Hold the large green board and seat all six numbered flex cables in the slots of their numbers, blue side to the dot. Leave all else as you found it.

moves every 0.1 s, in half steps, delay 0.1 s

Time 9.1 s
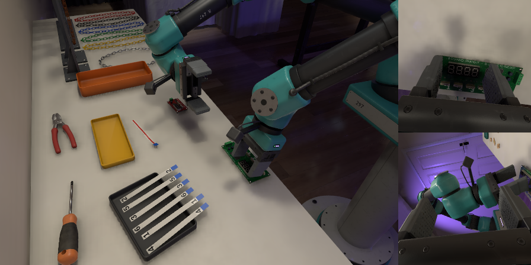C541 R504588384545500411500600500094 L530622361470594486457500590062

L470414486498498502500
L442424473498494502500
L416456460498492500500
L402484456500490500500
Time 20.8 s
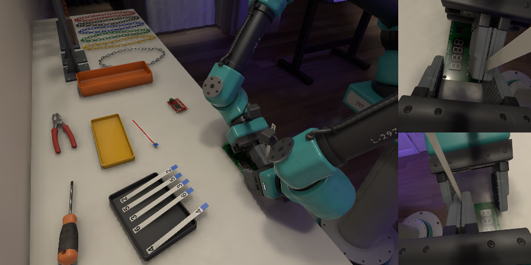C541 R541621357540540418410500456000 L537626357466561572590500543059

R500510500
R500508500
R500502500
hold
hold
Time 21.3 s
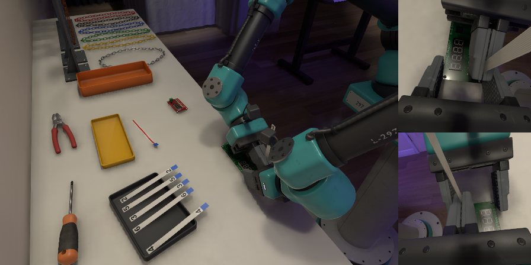C541 R541621357540540418410500456000 L537626357466561572590500543059

hold
R500502500500500500510 L500500500498500500510
R500502500500500500508
L500500500500500500500
hold
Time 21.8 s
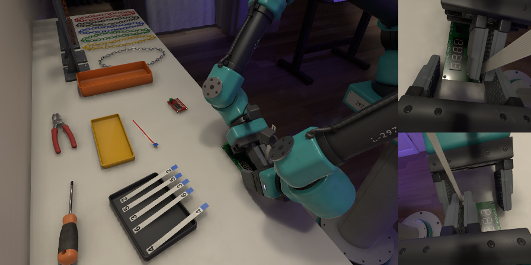C541 R541621357540540418410500456006 L537626357466562571590500543069

R497498506 L501498494
R493496515 L506492487
R487492524 L510488477
R484490530 L514484470
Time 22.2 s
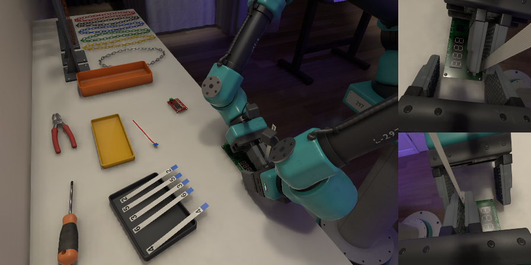C541 R540621358540540418410500457006 L537625356466562571590500543069

R487490524 L513486474
R494494513
hold
hold
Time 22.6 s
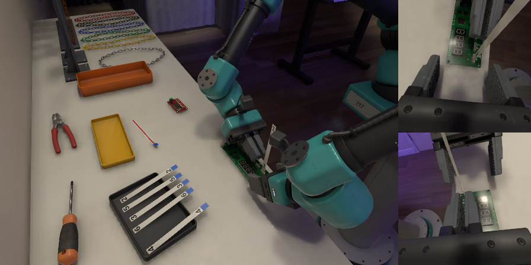C541 R538619363540540418410500456006 L540622351466562571590500543069

hold
R489480502500500500514 L493484480500500500460
R476458508500502498500 L485470461500496500460
R456438518503504484500 L476460451504478503460
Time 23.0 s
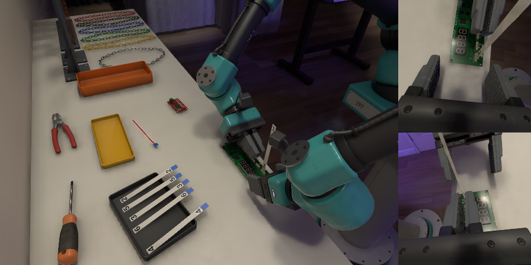C541 R536616363540540418410500457011 L539620348466562571590500543064

R438432527508506467500 L473458450507458507460
R433446531513510452500 L468460451507444507465
R437466531515512440500 L464462455507434505500
R441480532513512437500 L457468470506434501500
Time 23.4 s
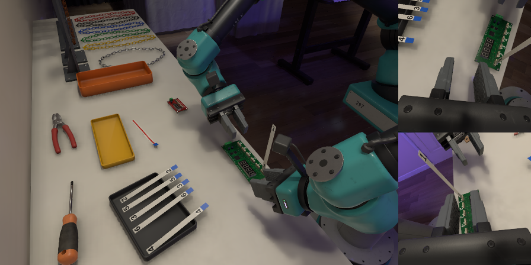C541 R523604369545534418412528463020 L532612338442557558571501570028

R446484531513512439500 L449472478502434498500
R446486531515512438500 L438486505490438488500
R444486528515512438500 L432500528480444476500
R446488531513512441500 L435506543476450475500
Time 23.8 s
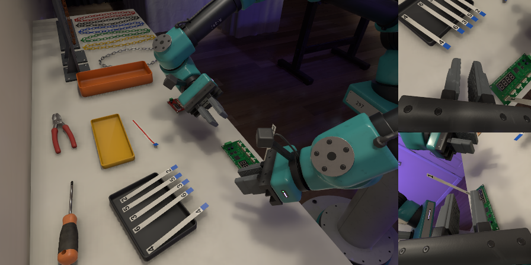C541 R510600377551520417436573478020 L518608337426565518526502597015

R451488526512512445500 L442506540475452481500
R453488526512512447500 L445502537479452484500
R453488524512512447500 L446504539493446482500
R453488524511510451500 L450508542506438479500
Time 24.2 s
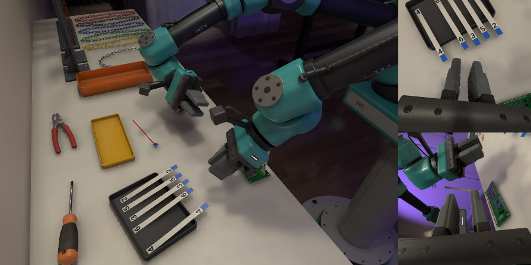C541 R500597382550508414464593488020 L508609344434574487495514599015

R460490521510508457500 L453510546517438475500
R468494517508508465500 L457510547523444474500
R475494512507506475500 L460510543527450474500
R484496507503502484500 L462512542528462479500
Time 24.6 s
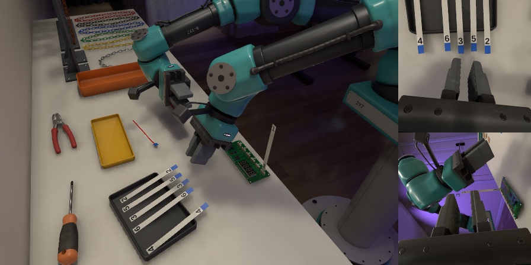C541 R492595387546501411493600497020 L498611354460588474455506589015

L465518536521476486500
R498500502500502498500 L471526527510488492500
L485528514
R500500500 L495526503
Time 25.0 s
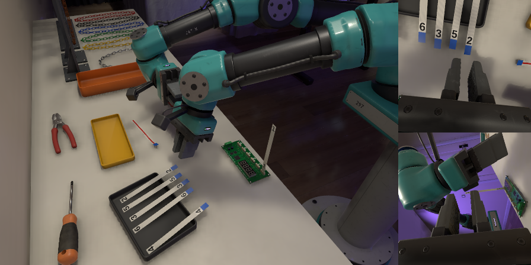C541 R491595387545499411498600498020 L491615361473594480441501581015

hold
L500504500
hold
hold
L498524500
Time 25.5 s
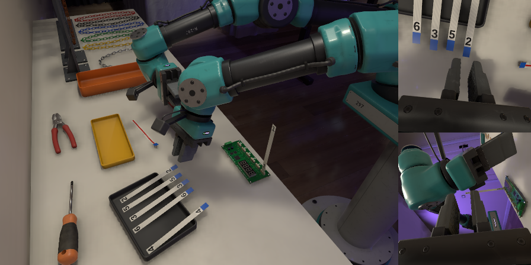C541 R491595387545499411498600498020 L491618361472594480441500581015

L498544500
L496544499500502500500
L496524499
L498512500
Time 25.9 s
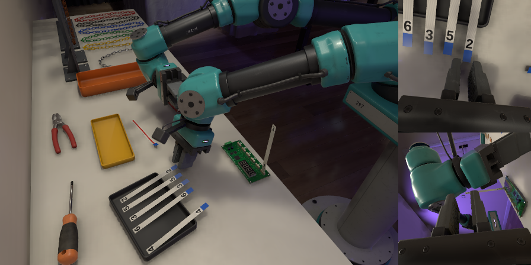C541 R491595387545499411498600498020 L490624361472594480442500581015

hold
hold
L500500498
hold
hold
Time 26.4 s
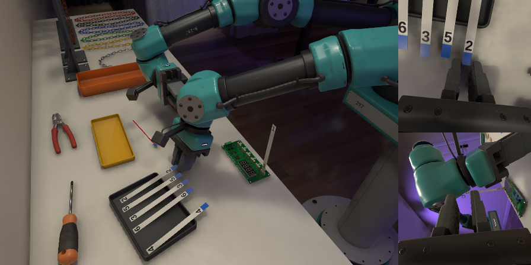C541 R491595387545499411498600498020 L490626361472594480442500581015

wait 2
L500500500500500500497
L500500500500500500496
hold
L500500500500500500497
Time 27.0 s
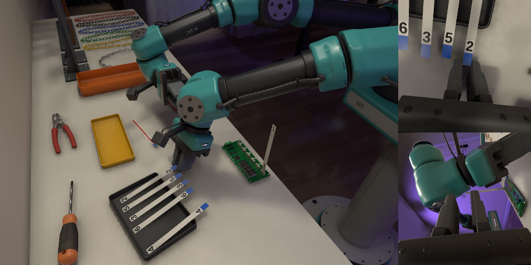C541 R491595387545499411498600498020 L490626361472594480442500581011

hold
hold
L500492500
L500476500
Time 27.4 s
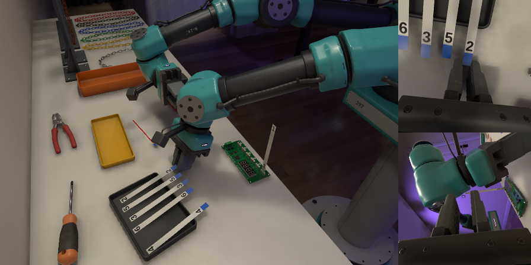C541 R491595387545499411498600498020 L490626361472594480442500581011

R506500489 L500450498497500506500
R516500470 L503420496491502515500
R526498446 L521410486489514518500
R536498423 L552424469491532515500
